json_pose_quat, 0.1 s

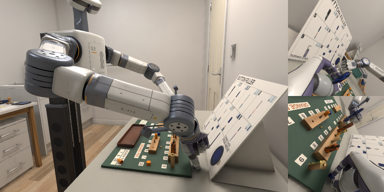R 619 -340 817, 34 -1 -94, 2 100 0, 0, tips 15 34 124, 16 56 126, 6 44 67, -10 40 59, -21 39 54. L 546 -42 898, -39 -92 0, -92 39 1, 10, tips 16 -34 124, 24 -59 125, 6 -59 125, -10 -43 56, -22 -42 51. Base. Camera 570 -825 1121, -22 96 -18, 97 22 -3
{"right": {"position": [0.619, -0.340, 0.817], "rotation": [0.172, 0.012, 0.985, -0.001], "gripper": 0.000, "thumb": [0.015, 0.034, 0.124], "index": [0.016, 0.056, 0.126], "middle": [0.006, 0.044, 0.067], "ring": [-0.010, 0.040, 0.059], "little": [-0.021, 0.039, 0.054]}, "left": {"position": [0.546, -0.042, 0.898], "rotation": [0.592, 0.393, -0.587, 0.387], "gripper": 0.010, "thumb": [0.016, -0.034, 0.124], "index": [0.024, -0.059, 0.125], "middle": [0.006, -0.059, 0.125], "ring": [-0.010, -0.043, 0.056], "little": [-0.022, -0.042, 0.051]}, "base": [0.000, 0.000, 0.000]}

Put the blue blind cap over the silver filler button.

{"right": {"position": [0.619, -0.340, 0.827], "thumb": [0.016, 0.042, 0.122], "index": [0.017, 0.049, 0.123], "middle": [0.006, 0.044, 0.066], "ring": [-0.010, 0.041, 0.059], "little": [-0.021, 0.040, 0.053]}, "left": {"gripper": 0.000, "thumb": [0.016, -0.044, 0.121], "index": [0.023, -0.054, 0.123], "middle": [0.006, -0.055, 0.123]}}
